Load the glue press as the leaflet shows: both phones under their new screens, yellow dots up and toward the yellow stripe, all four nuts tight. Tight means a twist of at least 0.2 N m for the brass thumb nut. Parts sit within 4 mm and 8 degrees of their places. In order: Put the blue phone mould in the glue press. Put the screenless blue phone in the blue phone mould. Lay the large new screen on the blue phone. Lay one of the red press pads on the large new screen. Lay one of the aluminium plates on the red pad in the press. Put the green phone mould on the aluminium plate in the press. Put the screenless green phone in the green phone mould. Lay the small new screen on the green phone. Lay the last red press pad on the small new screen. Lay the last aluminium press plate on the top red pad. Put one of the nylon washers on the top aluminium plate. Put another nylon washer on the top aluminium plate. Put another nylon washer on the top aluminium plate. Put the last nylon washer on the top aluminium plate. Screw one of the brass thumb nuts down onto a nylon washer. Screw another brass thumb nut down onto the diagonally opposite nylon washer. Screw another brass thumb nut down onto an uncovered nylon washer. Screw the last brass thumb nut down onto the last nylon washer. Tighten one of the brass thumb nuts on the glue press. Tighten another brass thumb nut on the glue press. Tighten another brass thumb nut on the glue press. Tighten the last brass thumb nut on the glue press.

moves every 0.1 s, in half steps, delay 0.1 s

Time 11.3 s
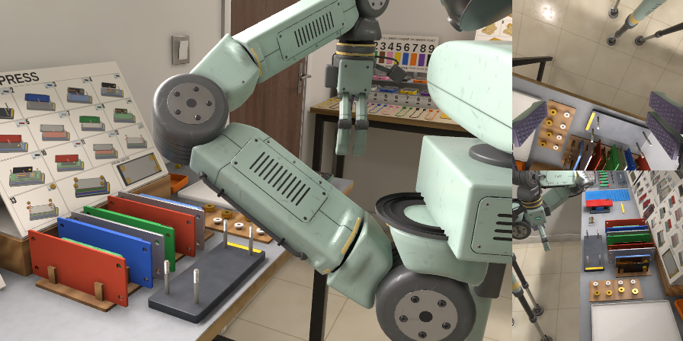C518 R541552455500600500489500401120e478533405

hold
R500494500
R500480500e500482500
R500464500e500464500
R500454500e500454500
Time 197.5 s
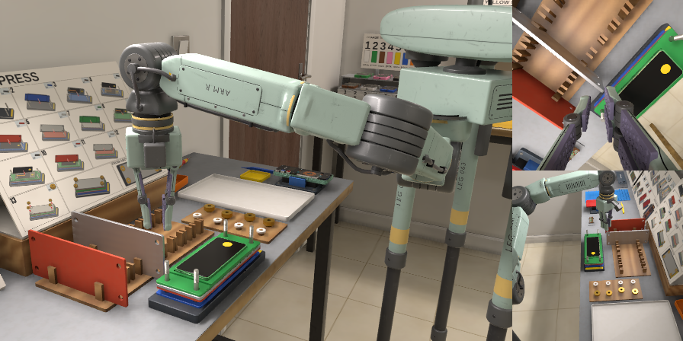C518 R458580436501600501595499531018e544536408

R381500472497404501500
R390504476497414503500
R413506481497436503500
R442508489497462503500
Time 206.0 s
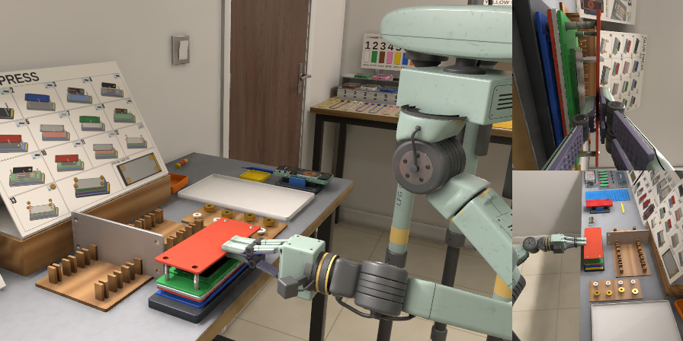C518 R494594436411500546501400503003e635616422

R500502500
R499502497
hold
R499504497
hold
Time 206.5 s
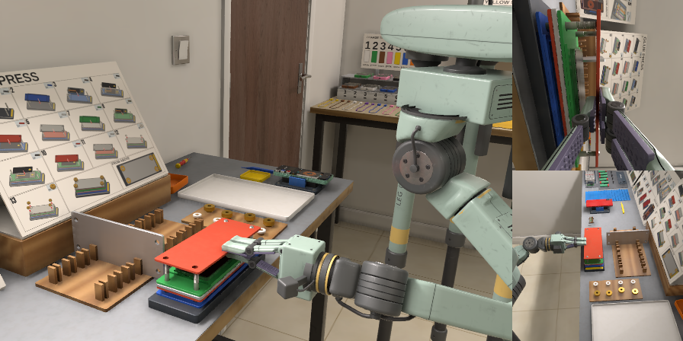C518 R494594436411500546501400503003e635616422

R501504498
hold
R501504496
R499504496
R497502497
hold
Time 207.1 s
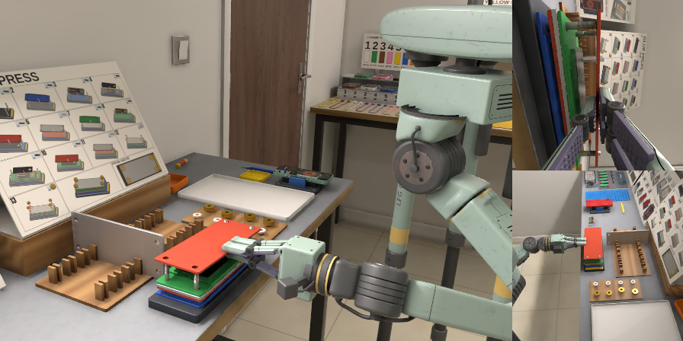C518 R494594436411500546502400503003e635616422

R497504497
R498504499
R497504501
hold
R499504504
R500504506
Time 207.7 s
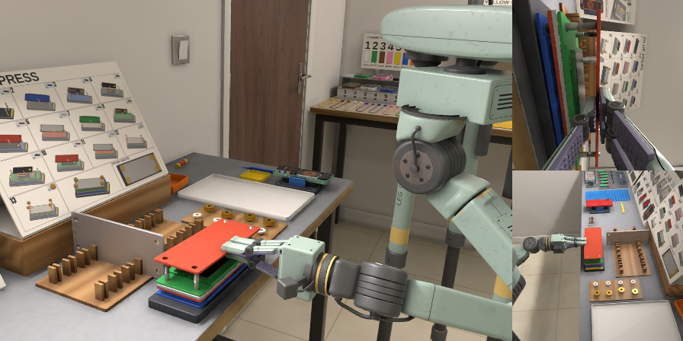C518 R494594436411500546502400503003e635616422

R500502506503500497500
R501502503
hold
R500504500
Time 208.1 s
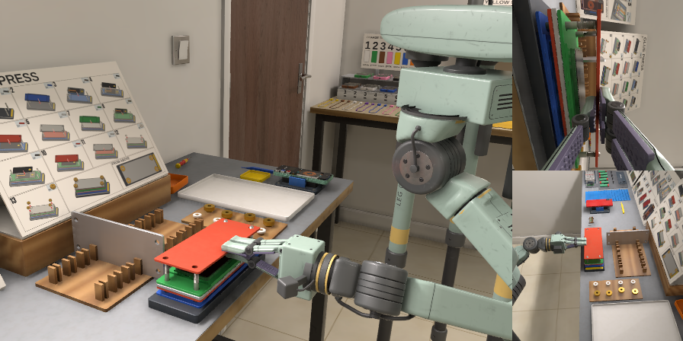C518 R494594436411500546501400503003e635615422

hold
R500502500
R500502500503498497500
R504502501
R506504500
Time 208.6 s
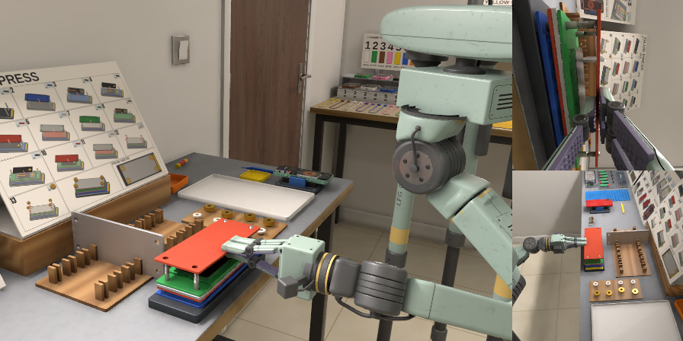C518 R494594436411500545501400503003e635615422

R505502497
hold
R500500500
R499502502
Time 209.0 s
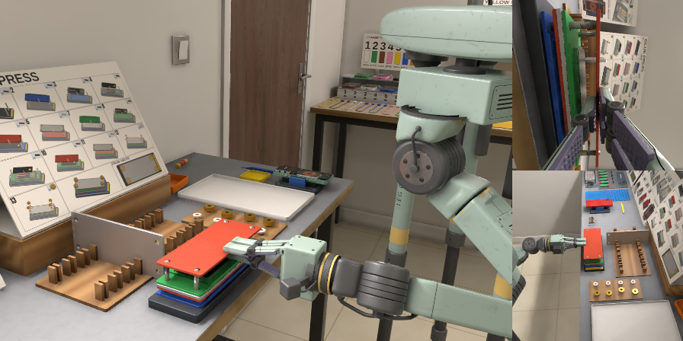C518 R495595436411501545500400502003e636615422

R500502500499498502500
R500502500500496500500
R500502500
R501504498
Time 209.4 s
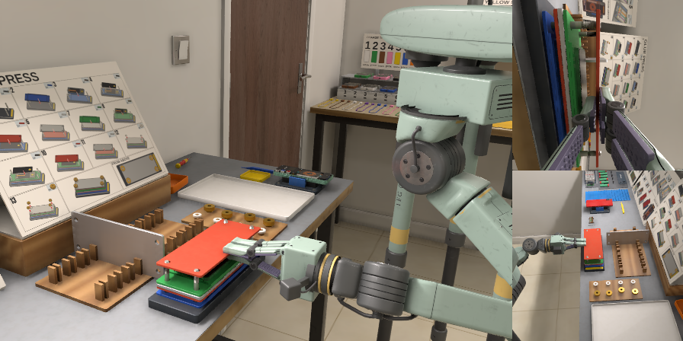C518 R494595436410501544500400502003e637615423

R501504498503500499500
R501504498
R500504500
hold
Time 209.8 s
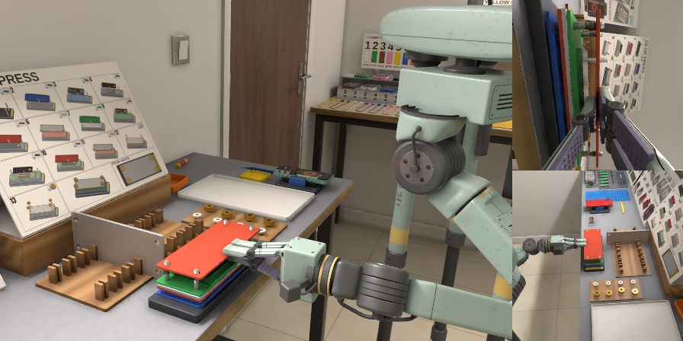C518 R494596436410501544500400501003e637615423

R500502500502500501500
R500502500502502501500
R500504500
hold
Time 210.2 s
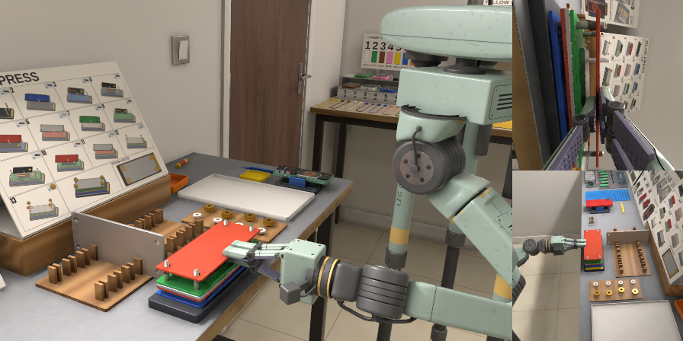C518 R494597436410500544500400500003e637616423

R500502500501500498500
R500502500
R499502502503500499500
R500504500
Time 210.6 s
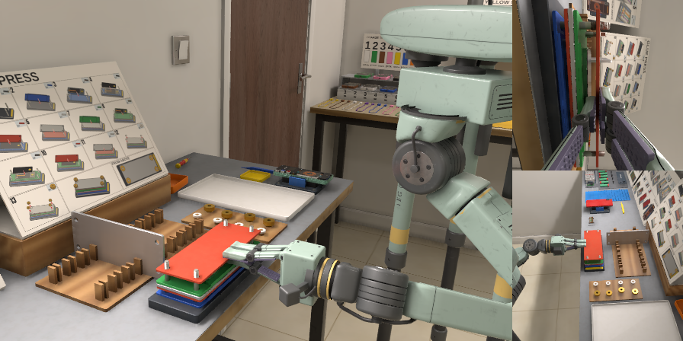C518 R494597436410501544499400500003e637615423

R502504501
hold
R500504500501500498500
R500504500503500499500
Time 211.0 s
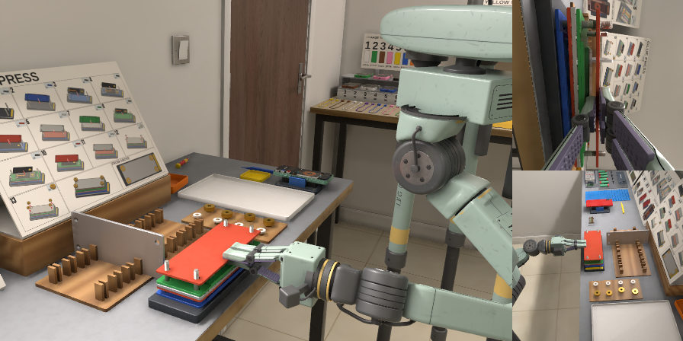C518 R494598436410500544499400499003e637616423

R500506500
hold
R500504500501500498500
hold
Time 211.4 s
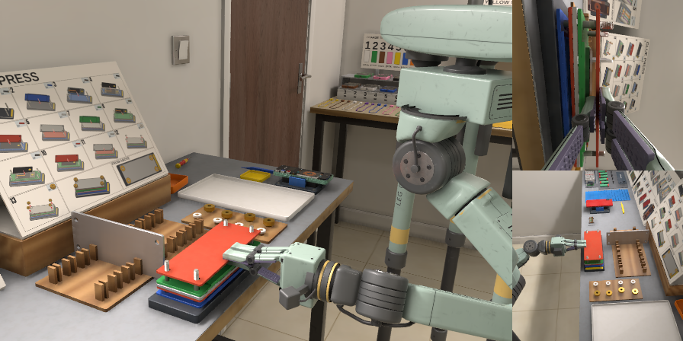C518 R494598436410500544499400497003e637617424

R500500500500500500500
hold
hold
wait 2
R500500500498500499500
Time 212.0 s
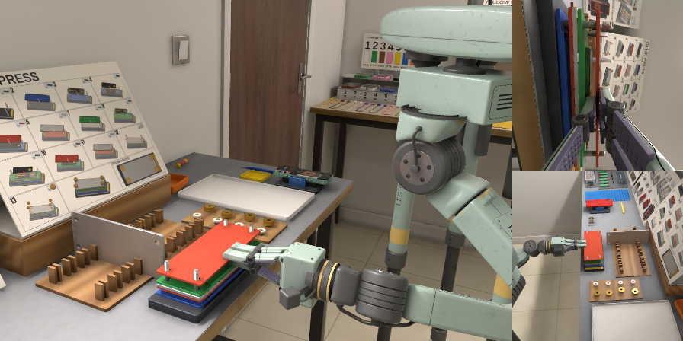C518 R494598436410500544499400497003e637617424

R498498499497502497500
R498496499494502494500
R501494498492502491500
R501494498492502491500
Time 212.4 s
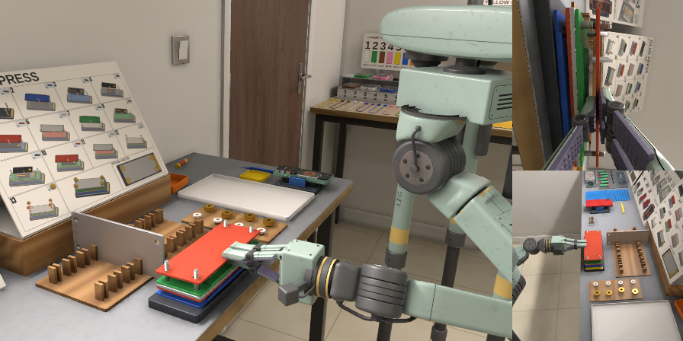C518 R494597436411504545496400501003e637613421

R500494500494502492500
R500494500496502492500
R500496500496500494500
R500498500497502497500
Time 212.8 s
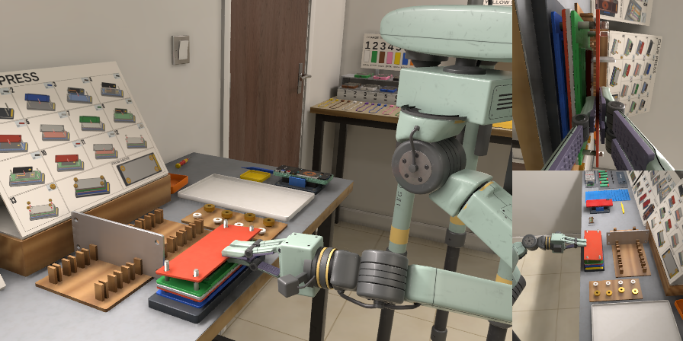C518 R494596436411511545490401504003e637605416

hold
hold
R500500500500502500514
R500500500500502500503
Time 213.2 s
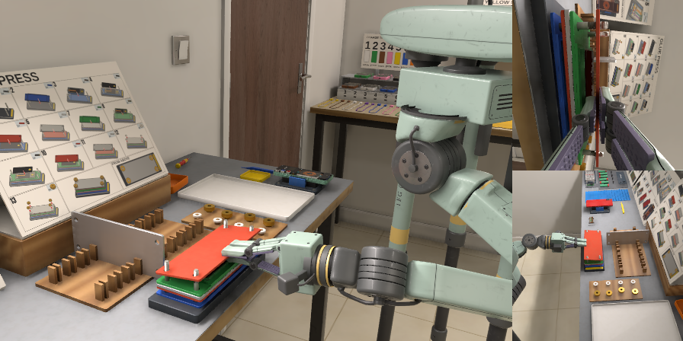C518 R494596436412513545489401505003e637603415

hold
R503500499
R508500496
R508500494
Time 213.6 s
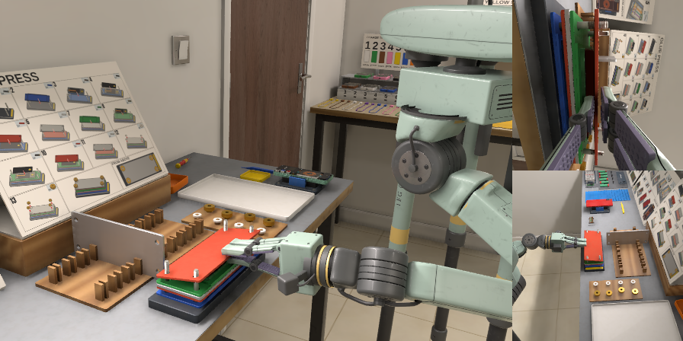C518 R494596436412513546489401506008e637603415

R508500496
R503504499
R502506501
R503506497
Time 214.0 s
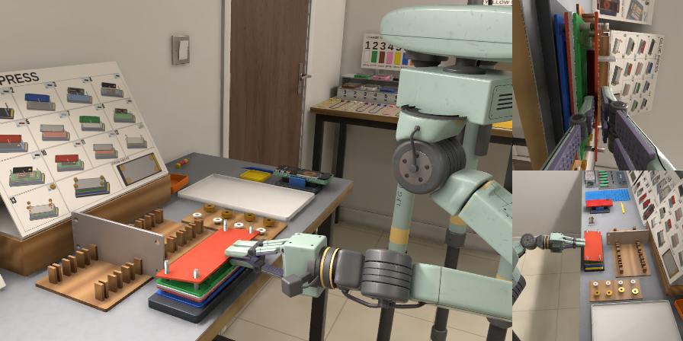C518 R496596435412513546489401506008e638604416

R508502494
R518500491
R525498487
R528496486
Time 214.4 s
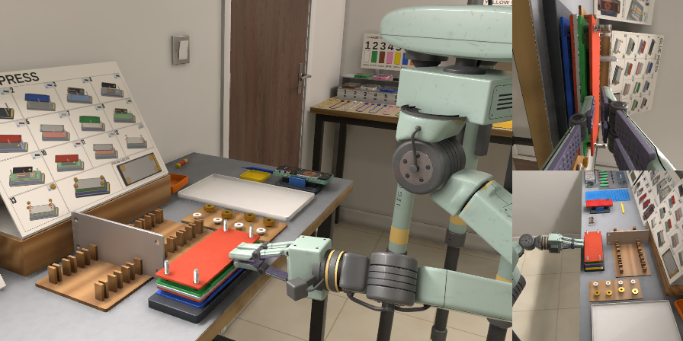C518 R498597434412513546489401505008e640605418

R523494487
R515496492
R505498497
hold
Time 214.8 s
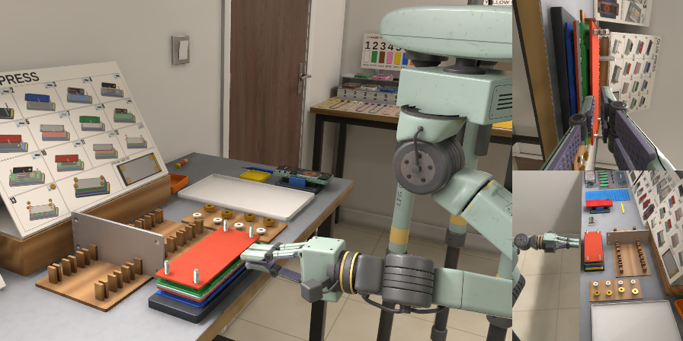C518 R502596432412513546489401506008e643605422

hold
R498494499494506500510
R496488501484516499500
R493482502472526497500
R489478502463534496500
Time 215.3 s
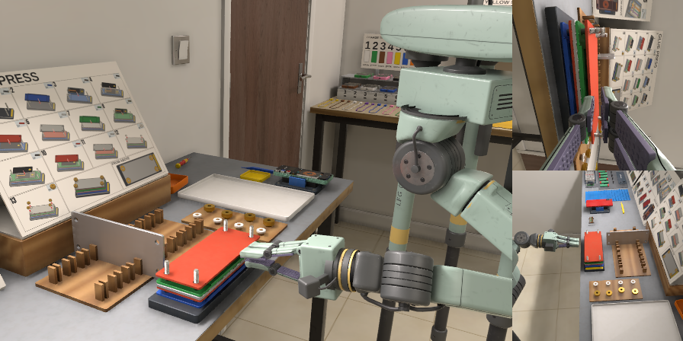C518 R502595432414515549489401511011e641604419

R486474504461538495500
R482474504460538493500
R475474506459534490500
R465474509457532490500
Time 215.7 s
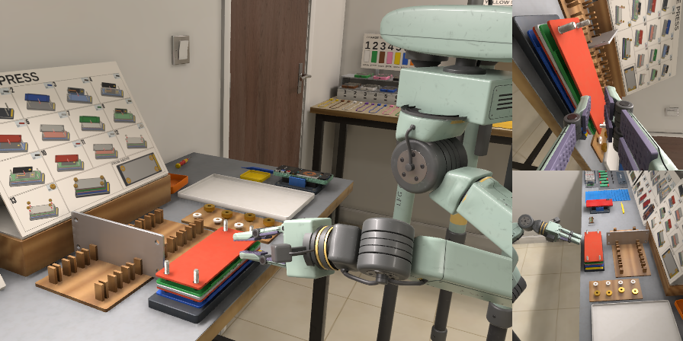C518 R500590432428531562491407536018e629592405

R460474512458532488500
R458474511456534487500
R461476510458532486500
R458476511456532485500
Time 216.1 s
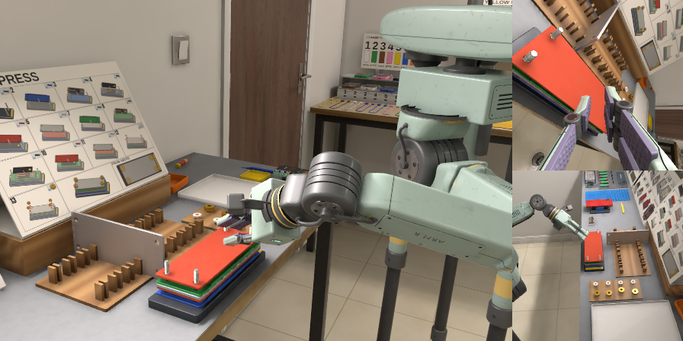C518 R492584434450559563498426568018e610571393

R452482511456530487500
R447488514456530487500
R440494516456532485500
R437498517458532486500
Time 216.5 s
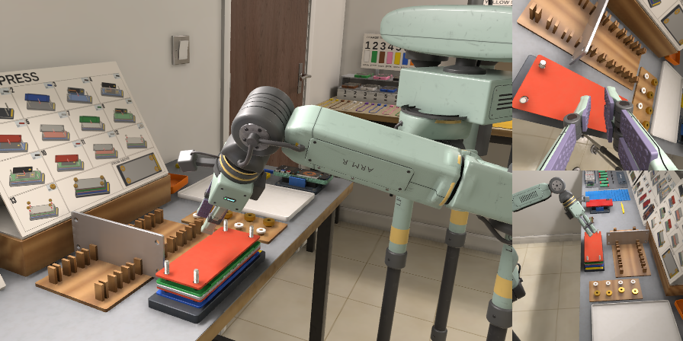C518 R482580437471582550510451587018e586551392

R433500517456532487500
R433502517456532487500
R435500516456530487500
R434500516458530488500
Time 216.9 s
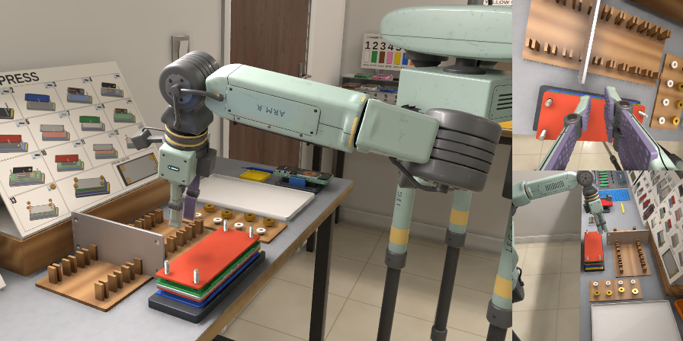C518 R468580440490596526528478593018e560537400

R430500521465526490500
R428504524475516494500
R423506529486508497500
R424508531
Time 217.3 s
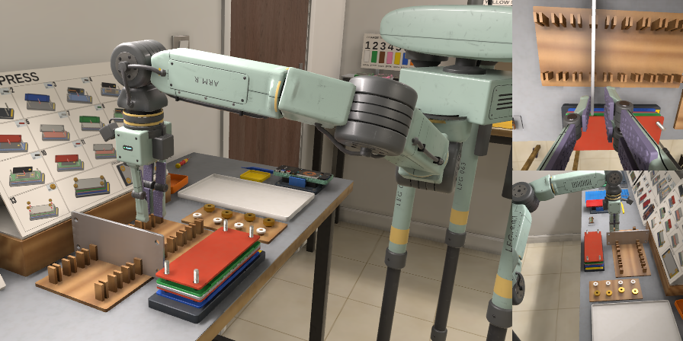C518 R455580444500600505543496590018e538531414

R437508525497500501500
R456506519
R478504509
R493504502501500503500
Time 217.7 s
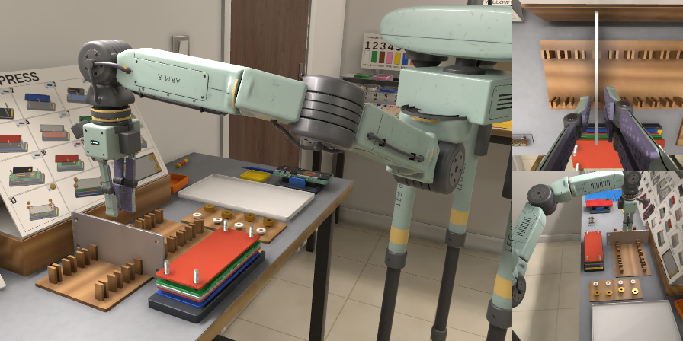C518 R441581450501600500545500589018e525533425

hold
hold
R498508499
R498518499
